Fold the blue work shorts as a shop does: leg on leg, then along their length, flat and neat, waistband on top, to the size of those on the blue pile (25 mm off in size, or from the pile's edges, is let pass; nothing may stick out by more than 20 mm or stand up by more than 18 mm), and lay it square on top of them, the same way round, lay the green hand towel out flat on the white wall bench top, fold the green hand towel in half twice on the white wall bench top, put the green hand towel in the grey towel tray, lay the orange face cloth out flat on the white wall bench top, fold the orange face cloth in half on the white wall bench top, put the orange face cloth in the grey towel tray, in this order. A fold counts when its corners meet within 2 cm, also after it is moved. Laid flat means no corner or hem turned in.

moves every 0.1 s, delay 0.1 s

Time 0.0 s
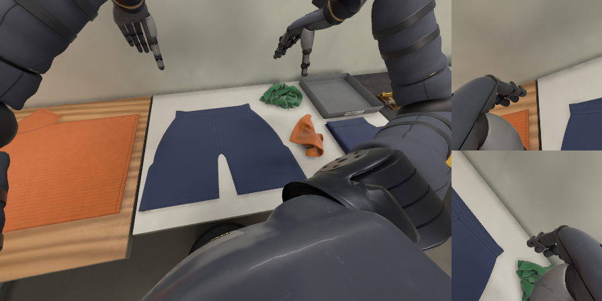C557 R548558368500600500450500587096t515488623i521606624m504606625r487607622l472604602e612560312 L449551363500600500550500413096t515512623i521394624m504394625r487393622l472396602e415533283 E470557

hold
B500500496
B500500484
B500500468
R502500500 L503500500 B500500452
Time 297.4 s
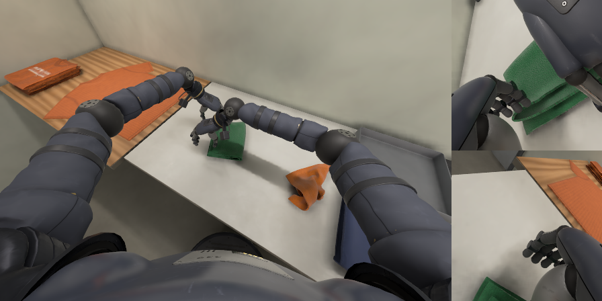C554 R477628352494600501401494512064t515507624i521586625m504586625r487586622l472589609e571577308 L483624387494599514401492513064t515493624i521414626m504414625r487414622l472411609e422564320 E506554

R503490498500502501500t500503500i500498500m500499500r500498500l500497500 L498493500499501498500t500496500i500501500m500501500r500502500l500502500
R507481497500503502500t500511500i500494500m500497500r500495500l500494500 L496488500498502496500t501488500i500505500m500503500r500505500l500505500
R512479496t500505500i500495500m500495500l500495500 L492488500497502495500t500495500i500504500m500505500l500505500
R517484496500502501500t500504500i500495500m500495500r500495500l500496500 L490492499496502495500t500496500i500504500m500505500r500505500l500505500
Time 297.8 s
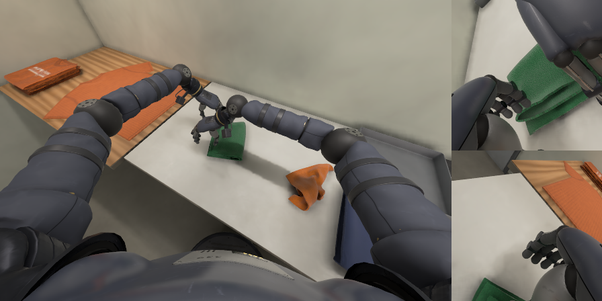C554 R480622351492600501401492515053t515514625i521581625m504583625r487582622l472583609e575575307 L481621387499599512401497515053t516485624i521418626m504417625r487417622l472416609e421564320 E506554

R521489497500502502500t500502500i500498500m500499500 L489497500497502496500t500499500i500501500m500501500
R524494497t500510499i500494500m500498500r500497500l500497500 L490500500498501497500t500490499i500505499m500502499r500504500l500503500
R525497496500500502500t500502500i500498500m500496500 L491501499498500497500t500498500i500503500m500504500
R525497496t500506499i500495499r500497500l500497500e524498491 L491501499t500494500i500504500m500504500r500503500l500503500
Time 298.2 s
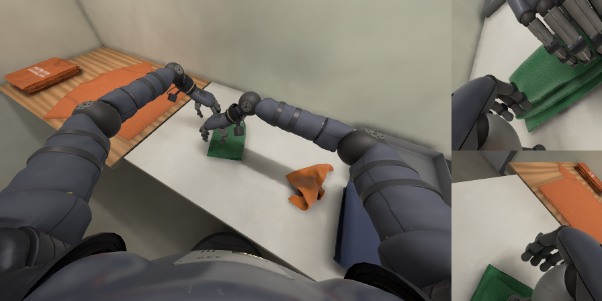C554 R490619349489599501402489517044t515520624i521577625m504580625r487579622l472580609e586575304 L477620386504600508401503517044t515480624i521422625m504420625r487422622l472420609e419565319 E506554

R525498496500500501500t501514498i500491499m500493499 L492500499499500498500t501485497i500510499m500507499l500502500
R524498496500500501500t500501500i500499500m500499500r500497500l500497500 L493500498499500498500t500501500i500501500m500501500r500503500l500503500
R524499496500499502500t500504499i500498500m500498499 L493500498498500498500t500496500i500504500m500502500
R525500497t499493501i500502501m500498500r500497500l500497500 L494500497498500498500t499507502i500500501m500502501r500503500l500503500
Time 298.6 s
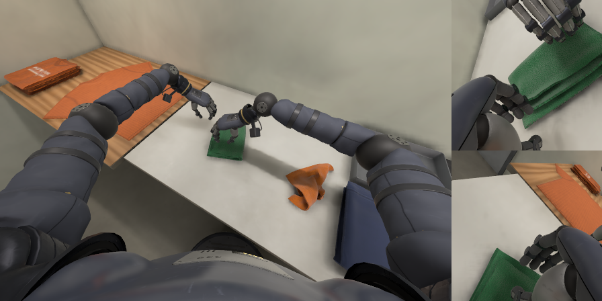C554 R501618348487599502402487517035t515524624i521573625m504576625r487576622l472577609e595574299 L474620385507600506402506517036t516476624i521426625m504424625r487425622l472423609e418566318 E506554

R526501497500500502500 L495501497498500497500
R525500499t500498501i500499500m500497500r500497500l500497500 L496502496498500497500t500502500i500502500m500503500r500503500l500503500
R525501502500500502500t500503500m500501500 L496503495498500497500m500502500
R524502504501500502500t501511498i500495499m500499500r500497500l500497500 L496503493497500497500t500498500i500503500m500503500r500503500l500503500
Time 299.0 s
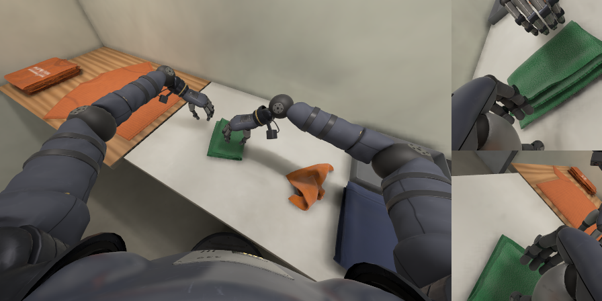C554 R511618347484599502403484516035t515522624i521572625m504573625r487573622l472574609e603576294 L472621384512599503402511516035t515478624i521428625m504428625r487428622l472426609e416567317 E506554

R524502506501500503500t500502500i500499500e512500490 L497504493497501496500t500494499i500503499m500501499
R524503508t501509498i500495499m500496499r500496500l500497500 L497504493498501496500t500498500i500503500m500503500r500503500l500503500
R524504510500500502500t500497501i500499500m500498500 L497505492498500496500t500494499i500504500
R521505511500500503500t500502500m500499500r500496500l500496500 L496506491497500496500t501487497i500507499m500504500r500504500l500504500
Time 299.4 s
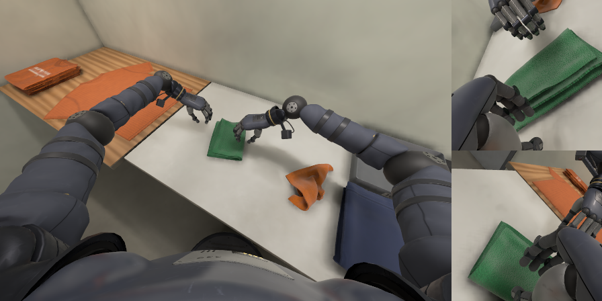C554 R522620351481598503403480516024t516530623i521568624m504570624r487569622l472571609e607577290 L471623380517598499403517517028t515474624i521432625m504430625r487431622l472429609e413570316 E506554

R518506514t501511497i500494499m500497500 L497507489497500497500t500499500i500501500m500502500
R516508517500500502500t500502501i500497501m500496501r500496500l501495500 L499509487498500498500t500493498i500505499m500503499r500505500l500505500e489504495
R512509518 L502511487499500498500t499504502i500501501m500503500
R509511519t499497502i500499501m500496500r500495500l500495500 L504513487t500498500i500502500m500501500r500504500l501504500
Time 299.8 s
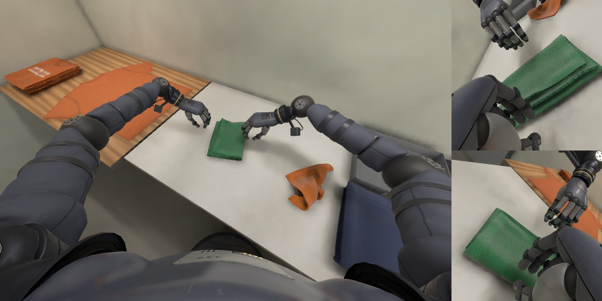C554 R528623358477597503404477516019t516532624i521565625m504567625r487565622l473566609e606579290 L471626375521598496404521516016t515467623i521437625m504434625r487435622l472434609e409572313 E506554

R507515517t499501501i500495500m500495500 L506514488t501488497i500506498m500504499r500504500l501503500
R505518514m500495500 L508515489t500498501i500503500m500504500l500503500
R499520509t500501500i500498500m500498500 L510517492
R494519505t501509498i500496499m500498499 L510517496m500503501
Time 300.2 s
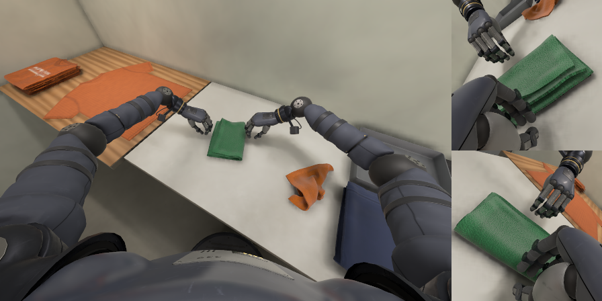C554 R530630364477597503404477516014t515533625i521561625m504562625r487561622l472563609e601582292 L474633371521598496404522516010t515464624i521440625m504438625r487439622l472437609e408576311 E506554

R495513502t500501500i500499500m500498500 L507511498t501491497i500505498m500502499
Rt500499500 Lt500501500i501500500m500501500
Ri500501501 Li500499500
Ri500501500
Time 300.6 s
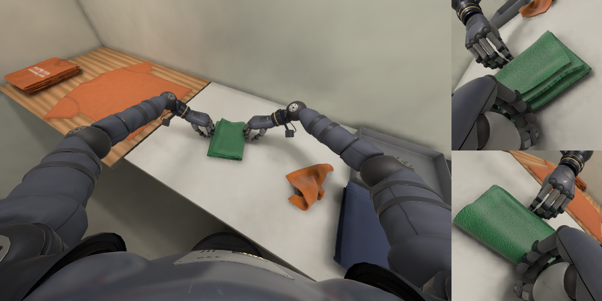C554 R529634364478597503404477516011t515534624i521560625m504560625r487561622l472563609e599584293 L476636370521598496404522516007t516462623i521441625m504439625r487439622l472437609e409578311 E506554

R500499500 Lt499506502
R498499501
R496499501 L500501500t499505501
R495499501 Lt499506501
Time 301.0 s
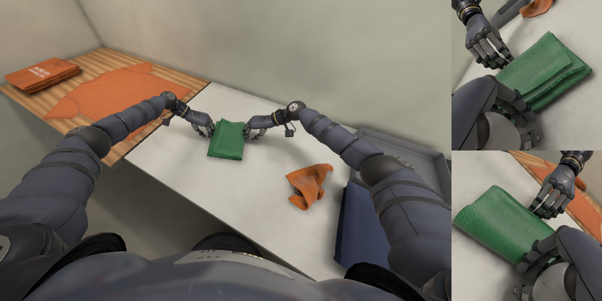C554 R528633364478597503404477516012t515533624i521560625m504560625r487561622l472563609e599584293 L476636370522598496404522516010t515464624i521440625m504439625r487439622l472437609e409578311 E506554

R495498501
R495498501e499496503 L500501500
R495499500 Lt499506501
R495499500 L500502500
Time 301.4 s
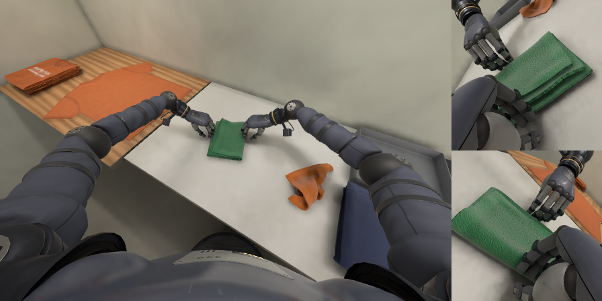C554 R526633365478597503404477516012t515533624i521560625m504560625r487561622l472563609e598583294 L476636370522598496404522516011t515466624i521440625m504439625r487439622l472437609e409578311 E506554

R495499501 L501502500
R495498501 Lt499505502
R495498501
R495499501
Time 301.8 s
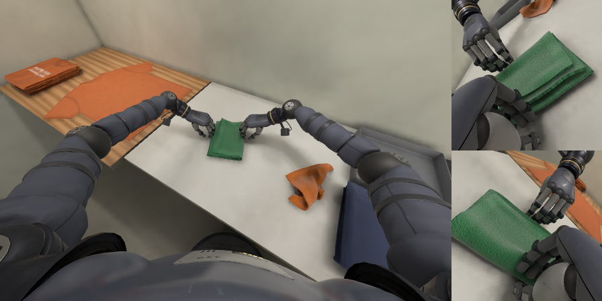C554 R524632365478597503404477516012t515533624i521560625m504560625r487561622l472563609e597583295 L477635370522598496404522516012t515467625i521440625m504439625r487439622l472437609e409578311 E506554

R496499501 L501503500
hold
L500503500
hold
Lt499503500
R500499500t500498500i500502500m500502500r500502500l500502500 L499502501t499506500i500497501m500498501r500497500l500497500
R504492499 L494496502
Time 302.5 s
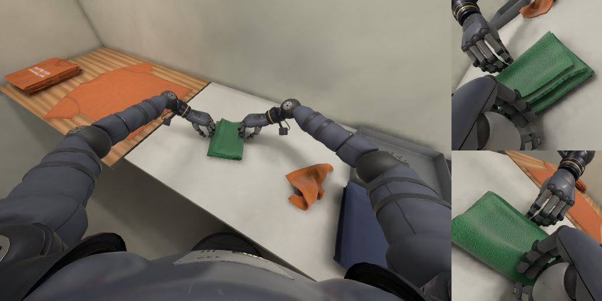C554 R523632365478597503404477516012t515533624i521560625m504560625r487561622l472563609e597583295 L477635370521598496404522516013t515467625i521440625m504439625r487439622l472437609e409578312 E506554

R508484496500500499500t500496500i500504500m500504500r500504500l500504500 L489488503t499509500i500496500m500496500r500496500l500496500
R505480492500500498500t500496500i500504500m500504500l501504500 L490481504500500500500t500504500i500497500m500496500r500497500l500497500
R497481488499500496500t500496500i500504500m500504500r500503500 L495479504t501500500i500497500r500497500l500497500e497487503
R490485487499500494500t500497500i500504500m500504500r500503500l500503500 L499482507t501499500i500497500m500497500r500497500l500497500
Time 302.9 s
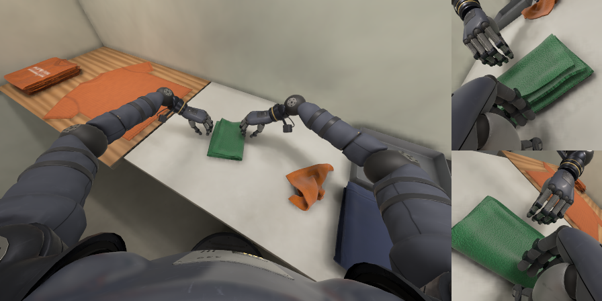C554 R525625363480598503404479516021t515529624i521564625m504564625r487565622l472567609e601579294 L473630372521598496404522516024t514475625i521436625m504435625r487435622l472433609e407574312 E506554

R484489486499500493500t500496500i500504500m500504500r500504500l500504500 L501486510t500501500i500496500m500496500r500496500l501496500
R480492486499500494500l500503500 L503490510m500497500
R479493486499500494500t500496500i500503500m500503500r500503500l500503500e495488508 L504490510i500497500m500497500r500497500l500497500
R479494487499500494500e492487510 L503491510t500502500i500498500l500498500
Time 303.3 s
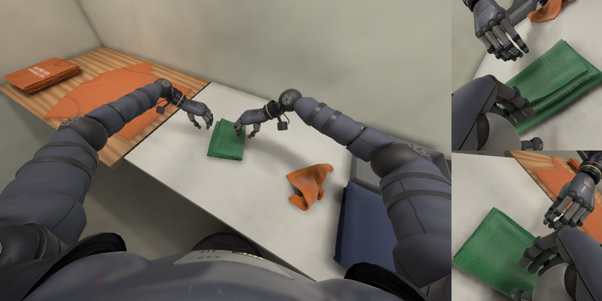C554 R518621356489599502402489517029t515525624i521569625m504569625r487569622l473571609e600574296 L474624375521598496404522516028t515475625i521432625m504431626r487431622l473429609e411571314 E506554

R478494489499500494500t500497500i500503500m500503500r500503500l500503500 L504492511t500503500i500497500m500498500r500498500l500497500
R476496492499500494500 L504495512m500497500r500497500
R475498495499500494500t500497500i500502500m500503500r500503500l500503500 L505497511500500499500t500503500i500498500l500498500
R475500499498500494500 L507499510501500497500i500498500m500498500r500498500l500498500
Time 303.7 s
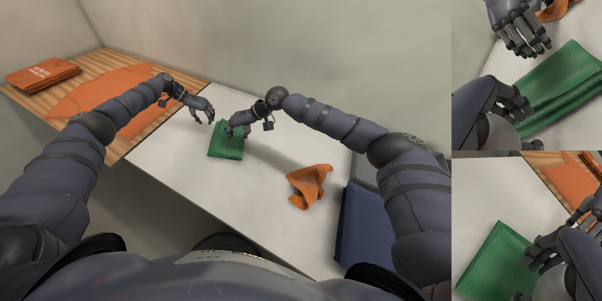C554 R509619352498600500401498517035t515522624i521572625m504572625r487572622l473574609e594570302 L475621380521598496404522516034t515478625i521429625m504429626r487428622l473426609e417570317 E506554

R475501501499500494500i500502500l500502500 L509500508502499495500t500503500i500497500m500498500r500498500l500497500
R474502502499500494500m500501500 L512502507502499495500m500498500
R475503503499500494500t501498500i500502500m500501500r500501500l500502500 L513502506502499495500t500503500i500498500m500497500r500497500l500498500
R475504503499500495500l500501500 L515502505502499495500m500498500
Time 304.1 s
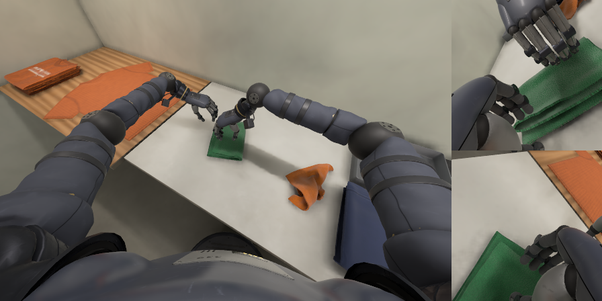C554 R498619353508600498402508517038t514520624i521574625m504574625r487574622l472576609e582568307 L480621384528596498405528516039t514480625i521426626m504426626r487426622l473423609e423572319 E506554

R475504503500500495500t500498500i500502500m500502500r500502500l500502500e471493510 L516503505502499495500t501503500i500498500m500498500r500497500l500498500
R475505503500500494500 L517503505502499494500l500498500
R477507503499500494500t500498500m500502500r500502500l500502500 L515504504502499494500i500497500m500498500r500498500l500497500
R483513502499500494500 L511507503502499495500i500498500
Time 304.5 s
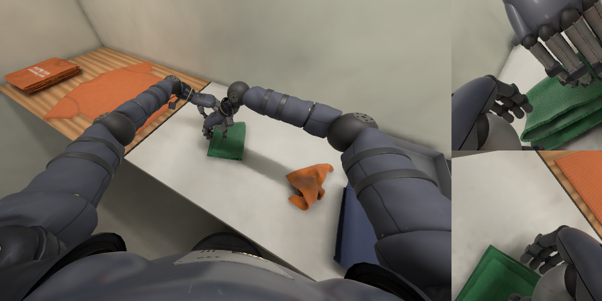C554 R488621354516599497403516517042t515519624i521576625m504575625r487576622l472578609e568565311 L487622386536593501408535515044t515483625i521424626m504424626r487423622l473421609e428574319 E506554

R490518501499500495500 L506512501501499495500
R496522501 L503517500
R499522500 L501518500
R500515499 L501512499
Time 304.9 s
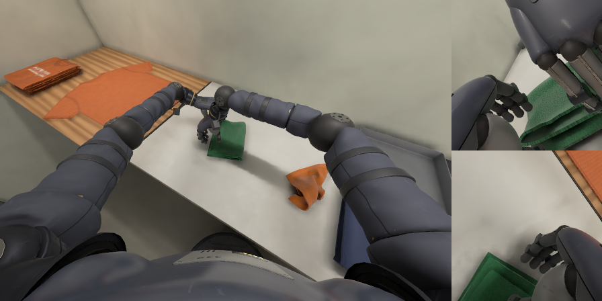C554 R484630355522597495404522516044t515517624i521576625m504576625r487576622l472579609e562569311 L490628387541591503410540515046t515483625i521422626m504422626r487422622l472420609e433577319 E506554

L500504500
R500500500 L499500500501500500500
hold
hold
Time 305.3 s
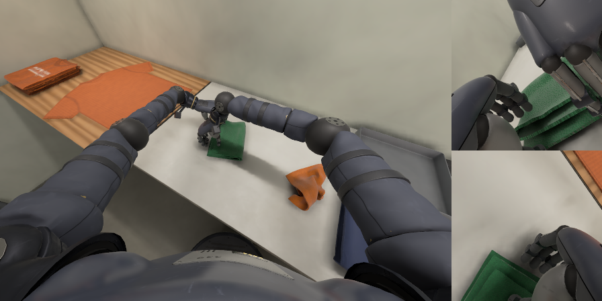C554 R484632355522598496404522516044t515517624i521576625m504576625r487576622l472579609e562570311 L490630387541591503410540515046t515483625i521422626m504422626r487422622l472420609e433578319 E506554

hold
hold
L500499500
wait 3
R500501500
R500502500t500501500r500498500l500498500 Lt500498500i500501500m500501500r500502500l500502500
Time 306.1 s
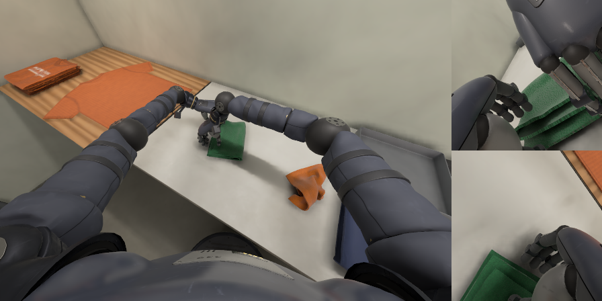C554 R484632355521598496404522516044t515517624i521576625m504576625r487576622l472579609e562570311 L490630387541591503410540515046t515483625i521422626m504422626r487422622l472420609e433578319 E506554

R501502499500500499500t500506500i500498500m500498500 L501499500t500499500i500502500m500502500
R501501499500500498500t500503500i500497500m500496500r500496500l500498500 L502499500500500499500t500497500i500504500m500504500r500504500l500504500
R502500499500500498500t500507499i500496499m500497499r500495500l500495500 L503499500t500492498m500502499
R502499500500500498500t501516497i499491499m500495499r500494500l500494500 L502500500499500499500t500496500i500503500m500504500r500504500l500503500
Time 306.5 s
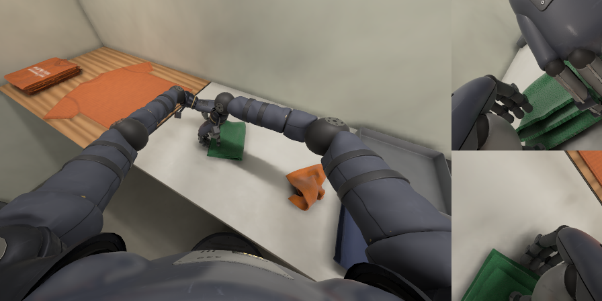C554 R485633354524597496404524516037t515521624i521573625m504573625r487573622l472576609e561570311 L490630387542591503410541515039t515480625i521426626m504426625r487425622l472423609e433578319 E506554

R502499500500500498500t500501500i499500500m500499500 L502500500499500498500t500494499i500504499m500502499l500503500
R502500500500499498500t501511498i500494500m500496500r500497500l500496500 L502500499500500498500t501487497i500508498m500505499r500504500l500505500
R502500499499500498500t502520493i500488497m500491498r500496500l500496500 L502500499t500499500i500501500m500501500
R501500499499500498500t503530488i500482495m501489497 L502499499500500499500t500492499i500505500m500503500r500505500l500505500
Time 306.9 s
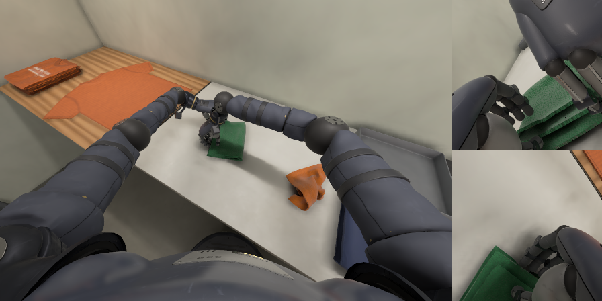C554 R486633354526596495405527516017t516535622i521566624m504569625r487568622l472570609e561569311 L491630387544590503411543515024t516470623i521432624m504429624r487429622l472428609e434578319 E506554

R502500500500500498500t503525489i499484495m501490497r500496500l500496500 L502499499500500498500t499504502i500499501m500502501l500503500
R503500500500500498500t501515494m500493499r500496500l500495500 L501500499499500497500t499500501i500503500m500504500r500505500l500504500
R502500499500500497500r500495500l500495500 L501500500t499501501i500503500m500504500
R502500499500500497500t502514494i500487497m500496500r500495500l501495500 L503500500500500498500t500497500i500501500m500501500r500503500l500503500
